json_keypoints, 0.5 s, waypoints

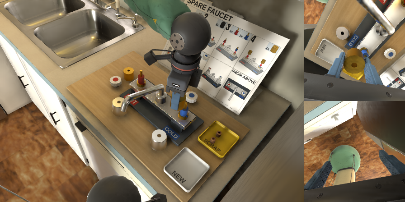R 468 -276 981, 0 0 -100, 0 -100 0, 110. L 747 -89 1103, 0 0 -100, 81 58 0, 42. Base. Camera 451 -398 1575, 37 54 -75, 85 -53 3
{"right": {"points": [468.5, -276.3, 1100.9, 468.2, -211.3, 980.9, 468.2, -341.3, 980.8]}, "left": {"points": [747.3, -88.7, 1223.3, 772.3, -70.7, 1103.2, 721.6, -106.9, 1103.4]}, "base": [0.0, 0.0, 0.000]}

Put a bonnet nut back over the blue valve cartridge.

{"right": {"points": [468.0, -276.4, 1100.9, 467.8, -211.3, 981.0, 467.8, -341.3, 980.9]}, "left": {"points": [790.9, -81.3, 1217.6, 788.1, -56.1, 1097.6, 794.8, -106.9, 1097.7]}}
